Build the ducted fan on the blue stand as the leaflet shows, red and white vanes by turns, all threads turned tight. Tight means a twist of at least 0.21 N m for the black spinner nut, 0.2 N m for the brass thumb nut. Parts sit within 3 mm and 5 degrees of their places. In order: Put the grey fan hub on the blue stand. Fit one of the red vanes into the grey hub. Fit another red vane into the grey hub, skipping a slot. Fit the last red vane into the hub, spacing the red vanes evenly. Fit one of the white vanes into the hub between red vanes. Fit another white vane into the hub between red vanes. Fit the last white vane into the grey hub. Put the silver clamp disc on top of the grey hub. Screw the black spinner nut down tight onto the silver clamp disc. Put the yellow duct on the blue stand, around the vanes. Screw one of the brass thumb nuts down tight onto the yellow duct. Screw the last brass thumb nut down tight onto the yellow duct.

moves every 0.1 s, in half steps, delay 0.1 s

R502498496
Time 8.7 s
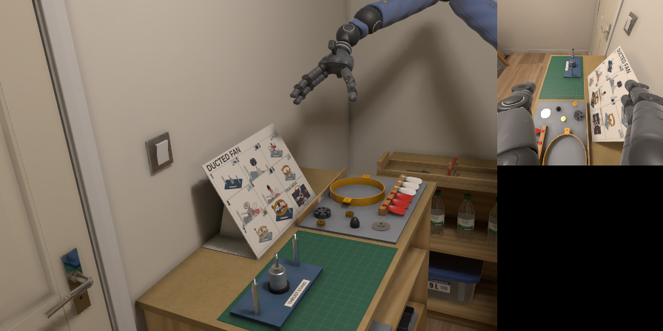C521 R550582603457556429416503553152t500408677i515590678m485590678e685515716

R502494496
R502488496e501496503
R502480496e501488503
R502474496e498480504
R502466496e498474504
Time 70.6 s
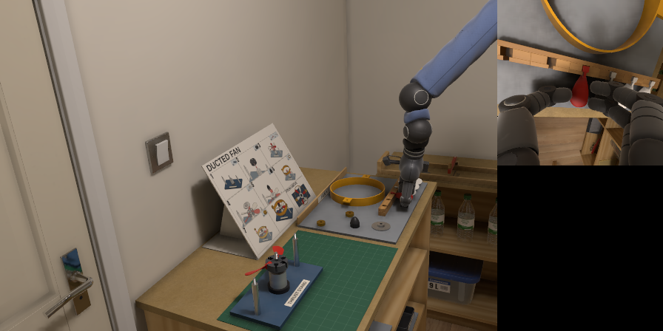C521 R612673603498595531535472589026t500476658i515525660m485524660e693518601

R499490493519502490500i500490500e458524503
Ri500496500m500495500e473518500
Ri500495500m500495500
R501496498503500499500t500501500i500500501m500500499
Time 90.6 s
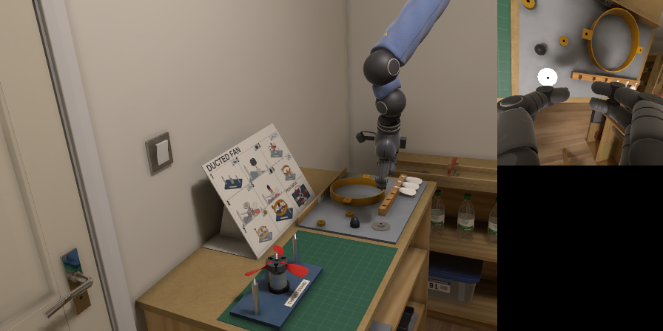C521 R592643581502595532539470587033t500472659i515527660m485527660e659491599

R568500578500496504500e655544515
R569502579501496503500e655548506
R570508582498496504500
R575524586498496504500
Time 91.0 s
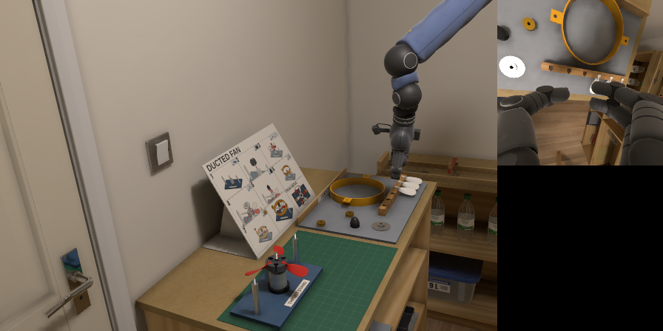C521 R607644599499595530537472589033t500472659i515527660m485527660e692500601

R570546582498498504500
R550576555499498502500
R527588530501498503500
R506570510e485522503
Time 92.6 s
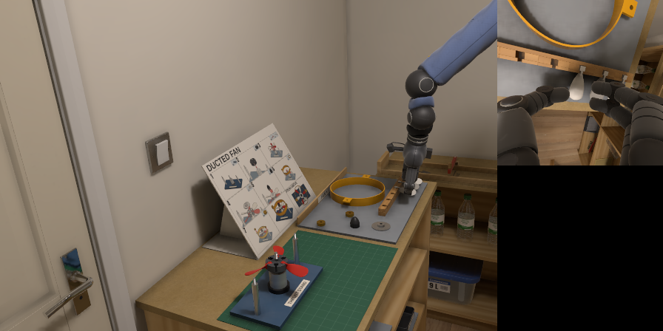C521 R618667612497596529536474590033t500472659i515527660m485527660e704512599

R499524497e489518499
R501516498e497514501
R504510500t500502500i500498500m500498500e500510500
Rt500504499i500499500m500499500e505512498
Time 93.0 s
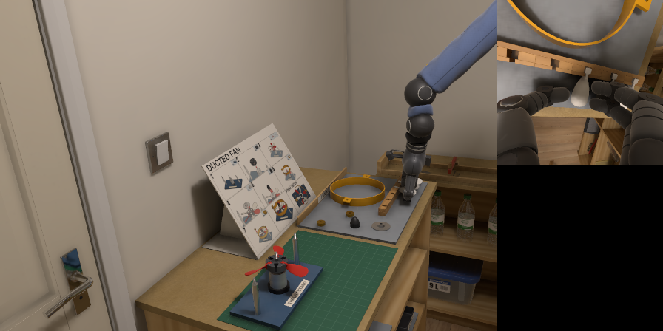C521 R617672612497596529535474590033t500472659i515527660m485527660e701515600

R503498499503500499500t500504500i500497500m500497500
R503494499509502496500t500501500i500500501m500499500e488514501
R499490497515502492500t500501499i500499499m500498499
R499492493516502490500t500505500i500493500m500493500e464518504
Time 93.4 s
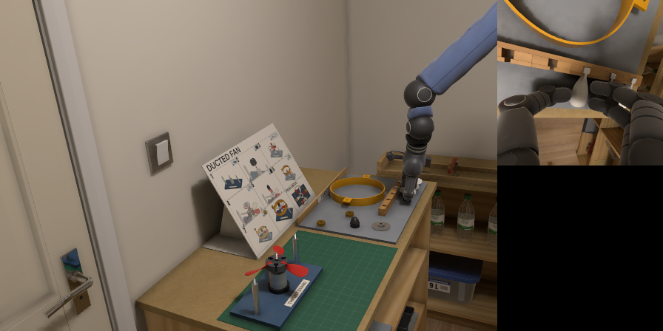C521 R618672613499594534535468588027t500475658i515525660m485524660e699518600

R497490492516502490500t500499500i500499500m500500501e465524502
R501494494513502493500t500501500i500499500m500499500e476518503
Rt500503500i500495500m500495500
R501496498i500495500m500495500
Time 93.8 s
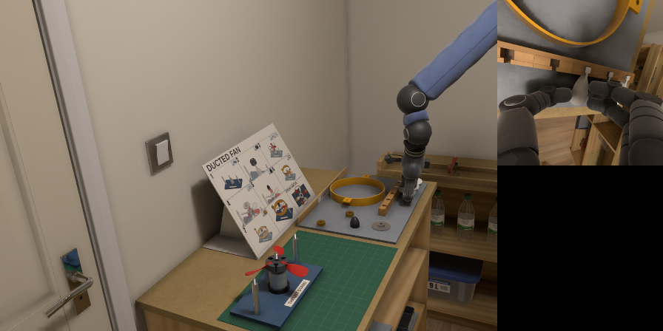C521 R618671612504591542535460585021t500478658i515521660m485521660e695521600

Rm500495500
Rt500499500i500500499m500501500
Rt500501499i500499499m500500499
Rt500502498m500499499
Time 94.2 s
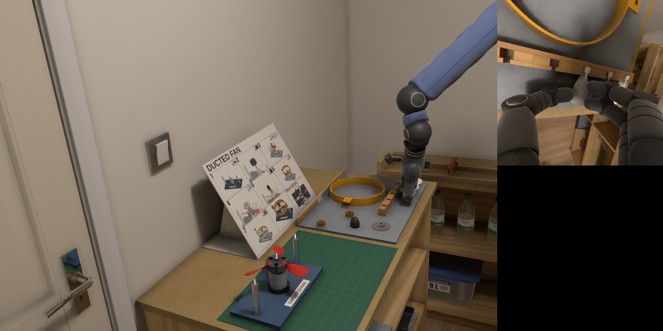C521 R618671612504591542535459585018t500478658i515519659m485518660e694521600

R502492496t500503499i500498500m500498499
R502488496
R502484496i500497499m500498499
R501478498t500503499m500497499
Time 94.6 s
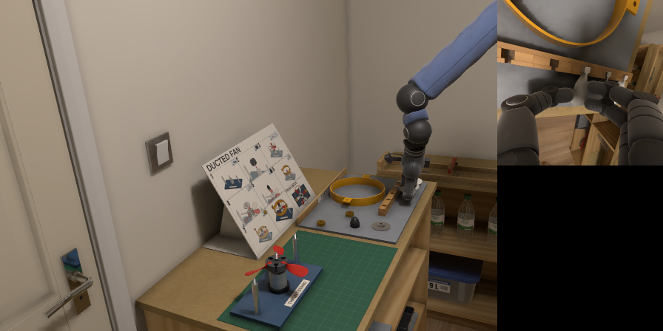C521 R618670612504591542534459585017t500479658i515519660m485518660e695520600

R501470498t500504498i500496499m500496499
R501468498t500505498
R500478496
Rt500503499m500497499
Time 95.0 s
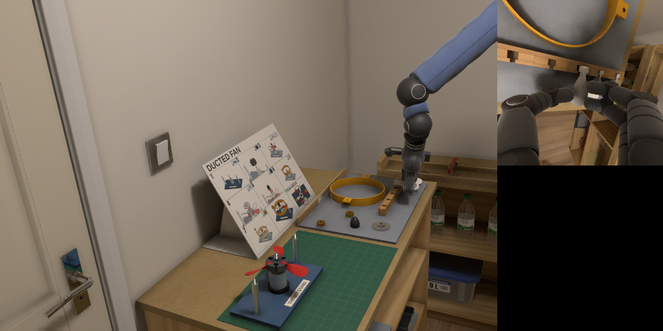C521 R618665612504591542535460585016t500480659i515518660m485517660e698519600

hold
hold
R501480498
R500456496500502500500
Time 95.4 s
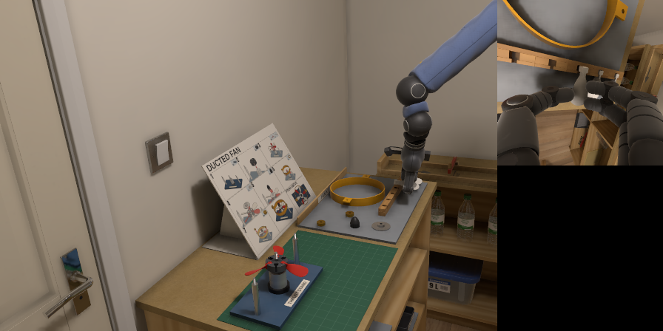C521 R618664612504591542534459585015t500479659i515518660m485517660e699519600

R492424489500512500500
R479402480501526498500
R459414465501540498500e417480509
R440440451500550496500e371482514
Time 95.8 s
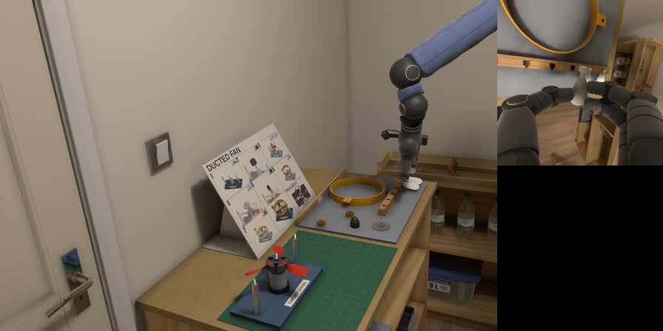C521 R614647608510591540548460578015t500479659i515518660m485517660e694515601

R429458445500554496500e349476509
R430474443500554496500e343468499
R435484444500552496500e345462490
R434490441500552496500e354468483
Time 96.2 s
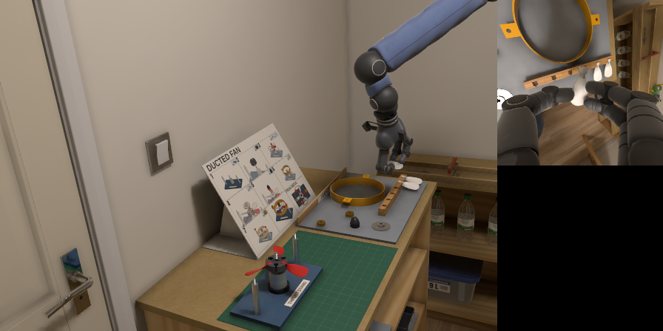C521 R601642599524591534571460558015t500479659i515517660m485517660e671511602

R425492432499558497500e354472474
R411492424499566497500e359484467
R401492417498572499500e365486461
R397494413496576498500e369476452
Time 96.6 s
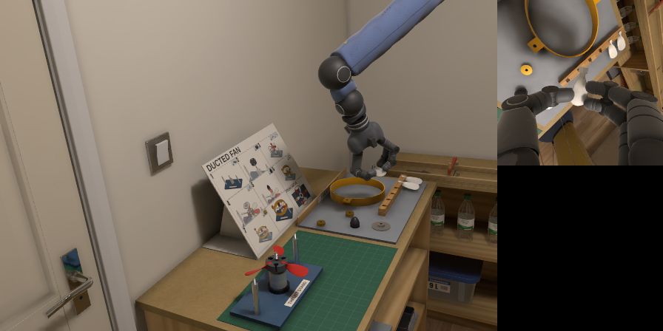C521 R582641582539590516589458516015t500479659i515517660m485517660e633504595

R395488412497576501500e381470452
R398492413498576499500e401482453
R398488413497578501500e426500464
R399494412495578502500e455530479
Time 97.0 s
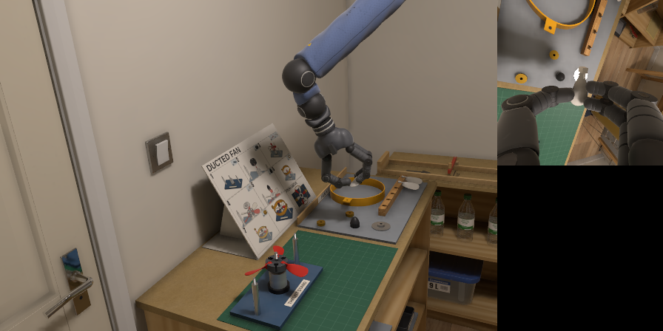C521 R560640563543590492584457466015t500479659i515517660m485517660e611499585

R400490414495578504500
R403496414496578503500
R401494413496578503500
R400494410497578505500
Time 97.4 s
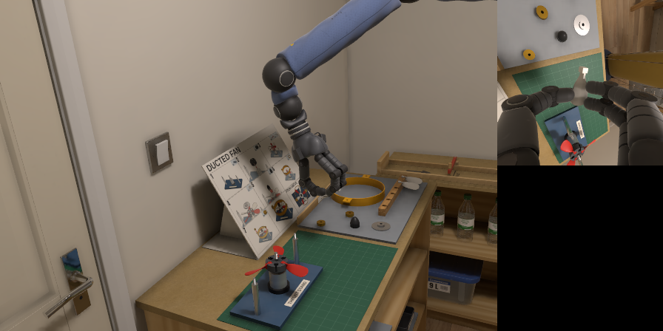C521 R541639547533590471558457431015t500479659i515517660m485517660e608505584

R402494411497578505500e516554508
R403492409497578505500e516556508
R403492409497578505500e517560507
R402492411499578506500e514562503
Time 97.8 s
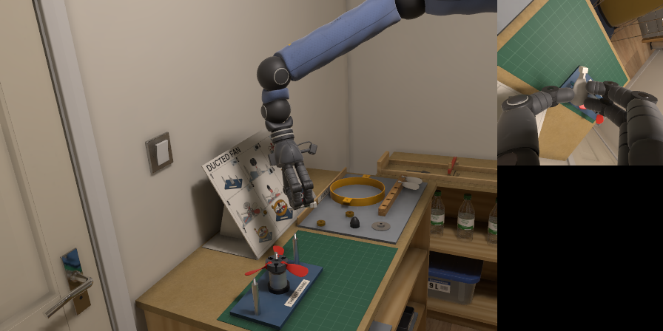C521 R516637526508590457507457410015t500479659i515517660m485517660e609518585

R402498411498578508500e507562499
R403504409498578508500e497562492
R419532422499564506500
R437560443501544507500
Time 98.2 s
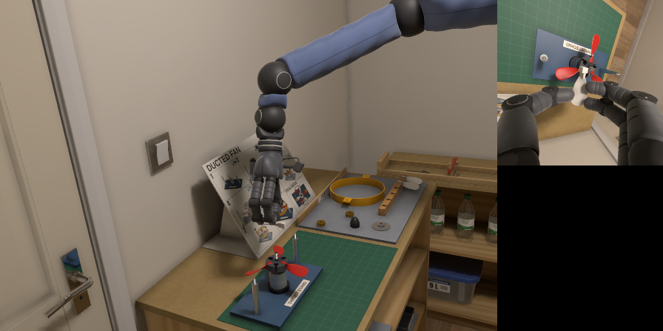C521 R498638510486590459465456417015t500479659i515517660m485517660e608527583

R466568466500524504500
R488554489500510504500
R500528500
hold
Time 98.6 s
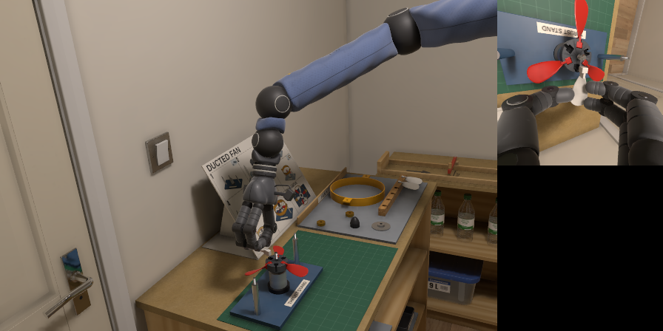C521 R491651504479590461454456423015t500479659i515517660m485517660e604538579

hold
hold
hold
hold
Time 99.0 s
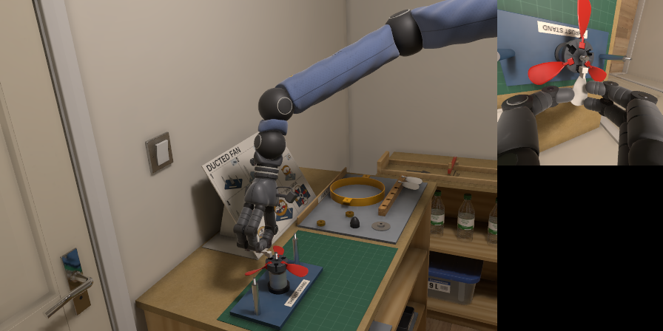C521 R491651504478590461454455423015t500479659i515517660m485517660e605539579

R501498498
hold
hold
hold
R503500499500502500500
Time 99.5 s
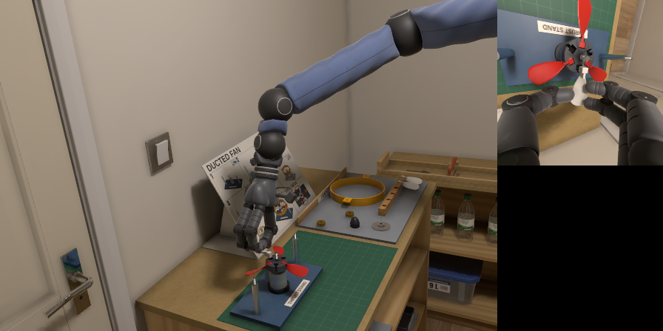C521 R491651504478589461454455423015t500479659i515517660m485517660e605539579

R506502501500504500500
R506502501500504500500
hold
R502500496
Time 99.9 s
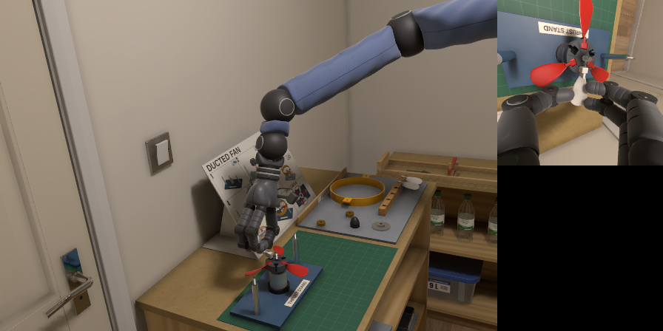C521 R492652505477589462452455424015t500479659i515517660m485517660e606540580

R500504496
R500506496
R501504498
hold
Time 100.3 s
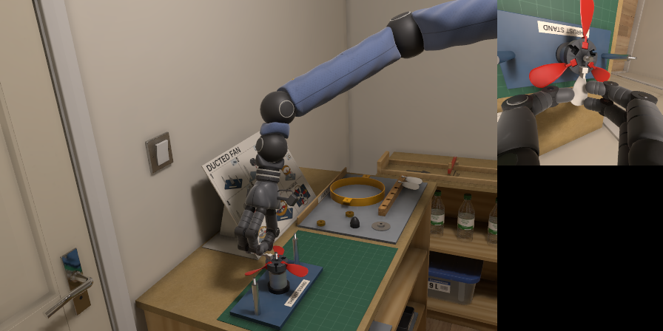C521 R492654505477589462452455424015t500479659i515517660m485517660e606541579

hold
R502498496
hold
hold
hold
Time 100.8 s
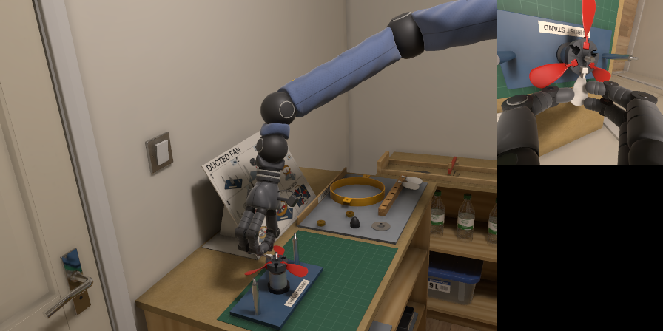C521 R492654505477589462452455424015t500479659i515517660m485517660e606541580

R502500496499500502500
R502504496500498504500
R504506497499498506500e509504505
R504504497499500506500t500504498
R503500499t500502499i500499500m500499499
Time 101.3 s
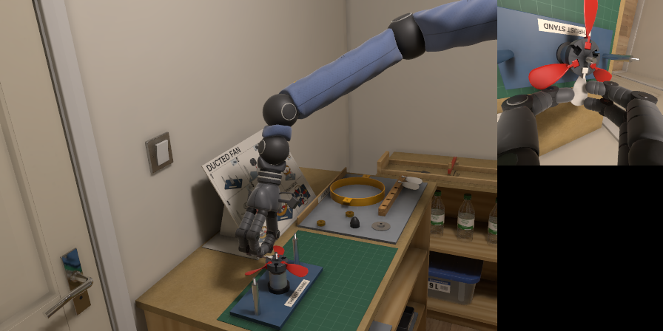C521 R492655505474588461454453424015t500479659i515517660m485517660e608541581

R503498499t500499499i500502500m500502499
Rt500493501i500509501m500509500
Rt500492501i500510500m500510500
Rt500494500m500509500
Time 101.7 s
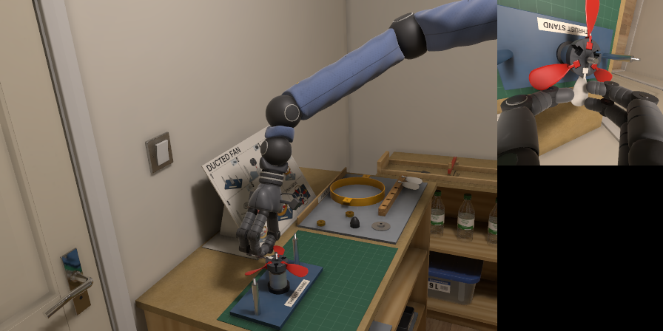C521 R492655505473588461455453424024t500476659i515522660m485522660e608542581

Ri500503500m500504500
Rm500501500
Rm500499500
hold
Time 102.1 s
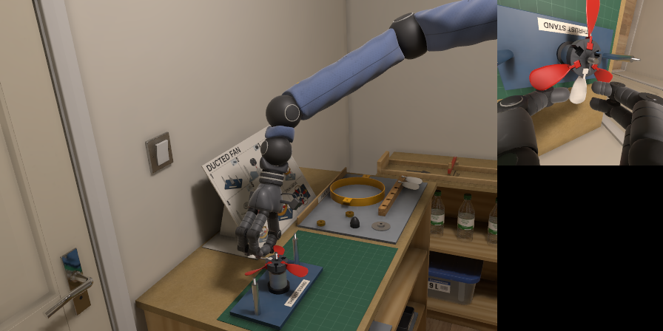C521 R492655505473588461455453424033t500472659i515527660m485527660e608542581

Ri500499500
hold
hold
R504480502
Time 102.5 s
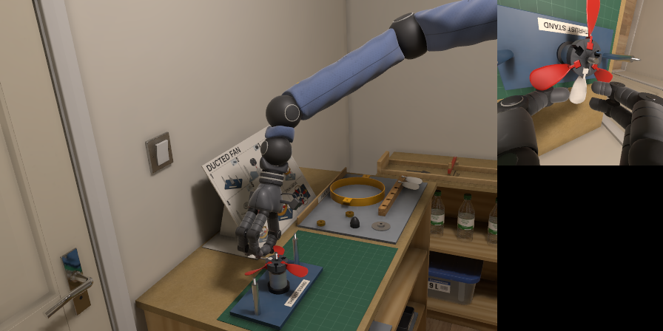C521 R492655505473588461455453424033t500471659i515526660m485527660e608542581

R508460506501500503500
R512428508502494513500
R521408511509486522500
R552424538520466535500e590452551
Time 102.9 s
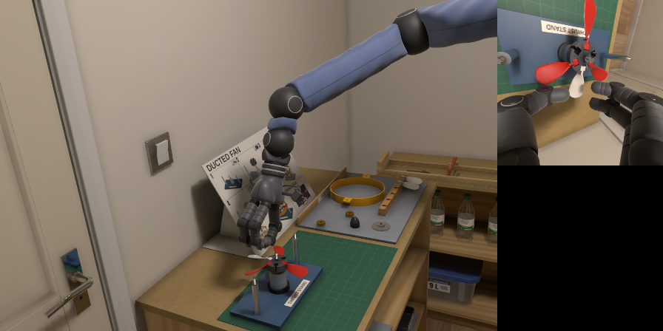C521 R493648507471587461457452423032t500471659i515526660m485527660e613538584

R585460567531446545500
R596486579544440545500
R596500579555442542500
R595504577564444533500e606474530
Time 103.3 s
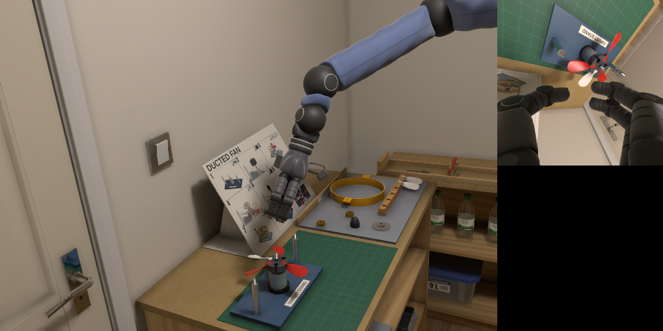C521 R510637521455585471505470405032t500472659i515526660m485527660e642529597

R596506579570448521500e589468524
R598504580571450503500e556462513
R598504580569454484500e521462507
R596502584567458471500e491458500
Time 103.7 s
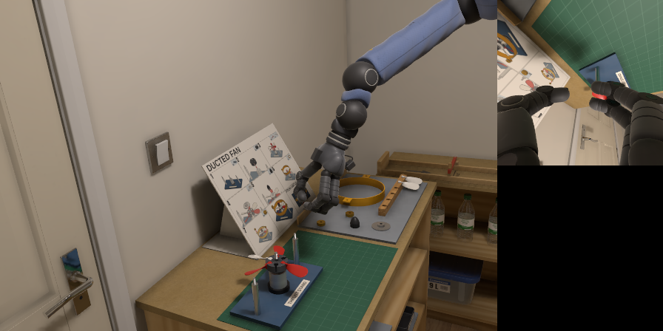C521 R528639537451587493539514409032t500472659i515526660m485527660e654523600

R595502586564460463500e470456498
R596502584562458458500
R596504584563458456500
R596504584562458455500
